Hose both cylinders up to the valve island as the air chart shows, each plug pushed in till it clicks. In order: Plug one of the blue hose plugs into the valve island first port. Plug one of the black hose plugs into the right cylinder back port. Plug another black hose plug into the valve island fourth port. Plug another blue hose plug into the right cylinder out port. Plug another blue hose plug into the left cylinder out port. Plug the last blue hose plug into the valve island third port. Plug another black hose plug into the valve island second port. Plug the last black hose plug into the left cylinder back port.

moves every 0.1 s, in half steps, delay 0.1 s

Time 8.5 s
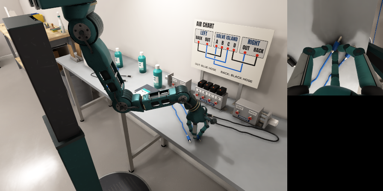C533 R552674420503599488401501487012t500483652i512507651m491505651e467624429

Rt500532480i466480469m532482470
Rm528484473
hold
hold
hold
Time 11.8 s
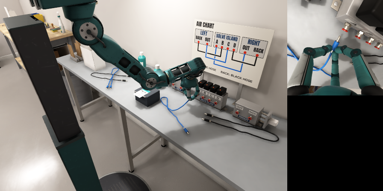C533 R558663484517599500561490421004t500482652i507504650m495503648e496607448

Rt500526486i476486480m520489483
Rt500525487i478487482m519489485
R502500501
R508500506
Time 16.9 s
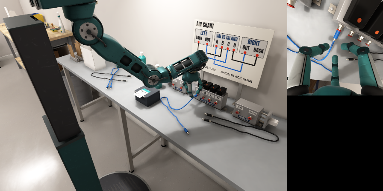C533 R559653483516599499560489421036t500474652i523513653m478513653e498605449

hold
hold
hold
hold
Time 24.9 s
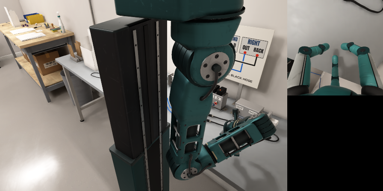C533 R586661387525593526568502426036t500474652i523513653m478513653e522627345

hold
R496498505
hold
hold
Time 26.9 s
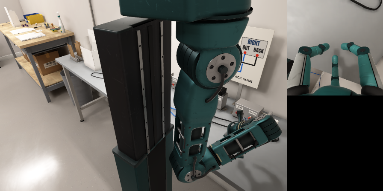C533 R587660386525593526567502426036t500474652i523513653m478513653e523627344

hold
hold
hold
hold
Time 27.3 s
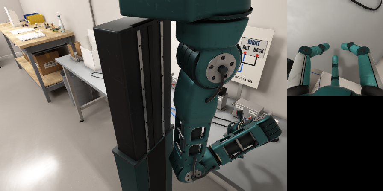C533 R587660386525593526567502426036t500474652i523513653m478513653e523627344

hold
hold
R497494524500492500500
R498488551502482501500
R497482580503474503500
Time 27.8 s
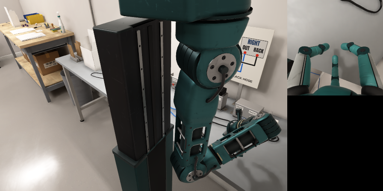C533 R587659391524593527572502430036t500474652i523513653m478513653e526627344

R496480598503470503500
R494482612503466503500
R495488618502466504500
R493498619498466506500
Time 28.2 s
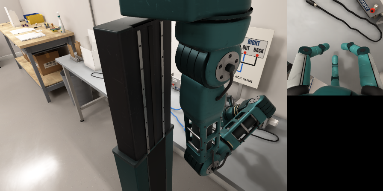C533 R586656410516593532584504446036t500474652i523513653m478513653e536626349

R495506621492464506500
R496518619486462507500
R496524616483460507500
R496526601481462507500
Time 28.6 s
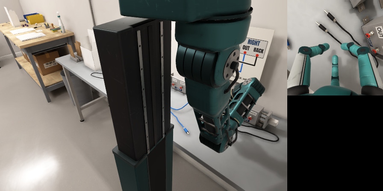C533 R584658435504596527595505469036t500474652i523513653m478513653e551621366

R497524585481464507500
R497518561483470507500
R498510538486478507500
R500504518490488505500
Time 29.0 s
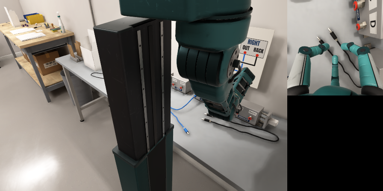C533 R583663452493599512599508493036t500474652i523513653m478513653e564605391

hold
hold
hold
hold
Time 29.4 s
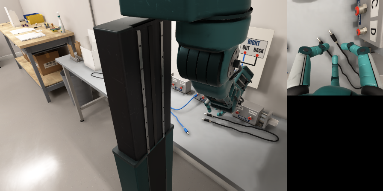C533 R583663452492599510599509495036t500474652i523513653m478513653e566602393

R493522508497498503500
R484542515493496505500
R484548515493496505500
R489542509t500503500i497498500m503498500
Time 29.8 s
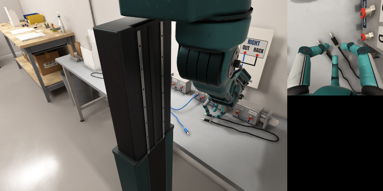C533 R581669454489599507599511496036t500474652i523513653m478513653e567599396

R496528502t500505500i495497500m505497500
R498516499
Rt500505500i495497499m504498500
R497508500t500505500i495497500m503498501
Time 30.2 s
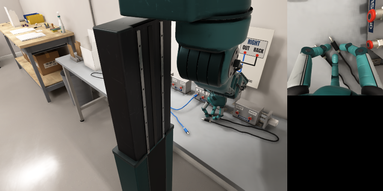C533 R580674455489599507599511497025t500478652i519511653m483510652e569593401

Rt500505500i495497500
Rt500505500m502499501
R498508499t500501500i501500500m502499501
R497508497t500499500m503498501
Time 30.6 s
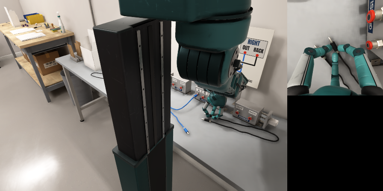C533 R581674455489599507599511497016t500483653i515508653m487508652e569592401

Rt500502499i498499499m499500500
Rt500515493i483490491m513492492
Rt500526485i469482478m526485479
R497508497t500531479i462478467m534480469
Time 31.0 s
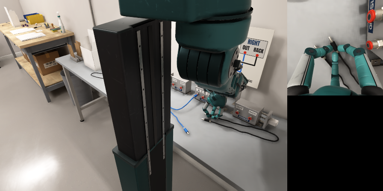C533 R581674455489599507599511497011t500487651i514508652m490506650e569592401

Rm531482471
Rt500523483m528484473
Rt500523484
hold
hold
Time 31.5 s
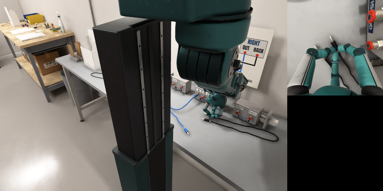C533 R581674455489599507599511497004t500492648i514508651m494503648e569592402

R497480497
R497454497499502502500
R497440492500514500500
R495444482500528500500i471483474m527484475
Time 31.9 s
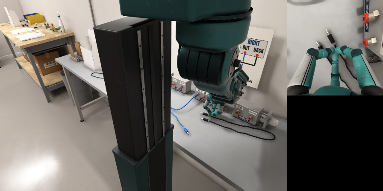C533 R580668455489599507599511496000t500494648i506503648m495503647e567597398

R488464471500544500500
R486484464500558500500t500496505i503502505m496502506
R483496461499566502500i502501504
R483496461500568503500t500498503m497501504
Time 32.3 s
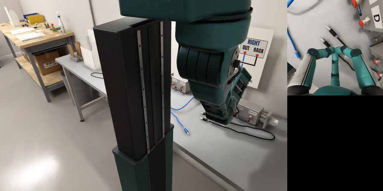C533 R578662449493599511592511462000t500492650i507504651m494504650e560610386

R485496463502568501500t500503501i497498501m502499501
R487498467500560500500t500505500i496498500m504498500
R492500479500534500500t500505500i496498500
R497500495t500505497i494496496m507496496
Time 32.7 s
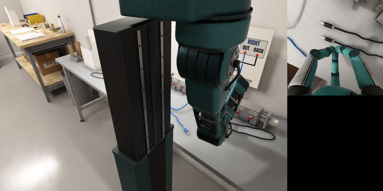C533 R575661442497599513566512426000t500492653i507504653m493504653e550620372

Rt500505497i493496496m507496496
Rt500505497
R495492496500500500500t500503498i496497497m504497497
R488478487t500494500i504502499m496502499
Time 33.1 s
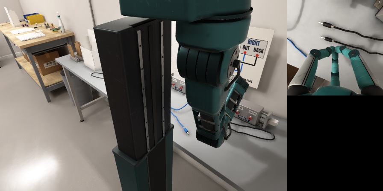C533 R575661442497599513565512425000t500492653i507504653m493504653e549621370

R482466481t500485500i513507500m487507500
R479458481t500482500i516509500m484509500
R480460483t500487500
R483468485i507504500
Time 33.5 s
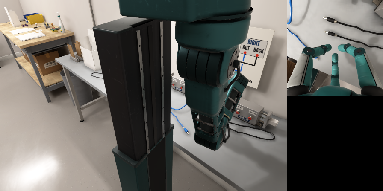C533 R572654439498599514565512425027t500477653i518511652m482510653e547622369

R489478491
hold
hold
hold
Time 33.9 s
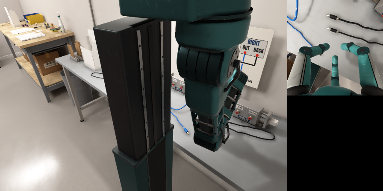C533 R570650437497599514565512425036t500474653i522513652m477513653e546622368

B497500502
B486500507
B471500515
B457499523
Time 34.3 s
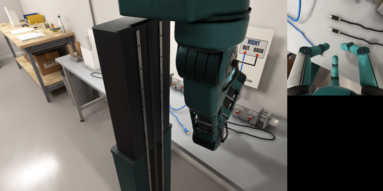C533 R567650439497599514566513426036t500474653i523513652m477513653e545622370

R489500509 B447499529
B441498532
R496500501 B438498533
B440498532
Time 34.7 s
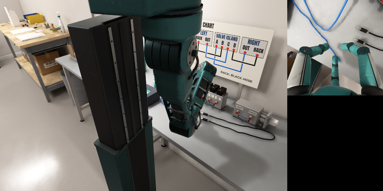C533 R537650461496599513573512433036t500474653i523513652m477513653e522622389

B447498527
B458499522
B471499514
B486500506
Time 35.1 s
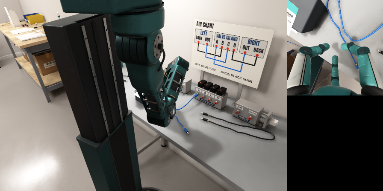C533 R515650473495599512577511438036t500474653i523513652m477513653e505622401

B502500495
B517499479
R509500495 B531499463
B543498450
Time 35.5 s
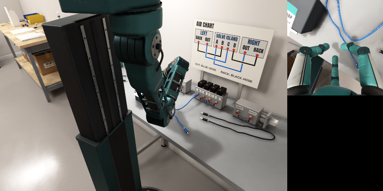C533 R521650470496599513575511435036t500474653i523513652m477513653e507622399

R506498495 B553497439
R506498494 B559496430
B561496429
B559496431
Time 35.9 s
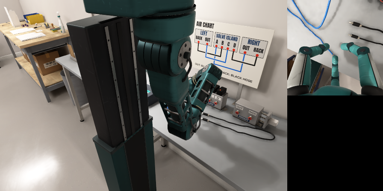C533 R555650447498599513562512422036t500474653i523513652m477513653e526622382

B553497437
B545497447
B534498461
R494500506 B520499477
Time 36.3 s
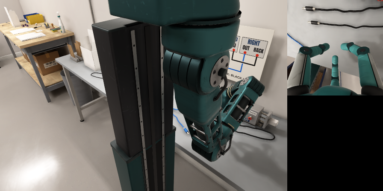C533 R583650418500599514547512413036t500474653i523513652m477513653e543622359

hold
R494500508
hold
hold
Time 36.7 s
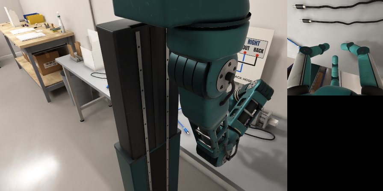C533 R585650415500599514545512412036t500474653i523513652m477513653e546622354

R502500496
hold
hold
hold
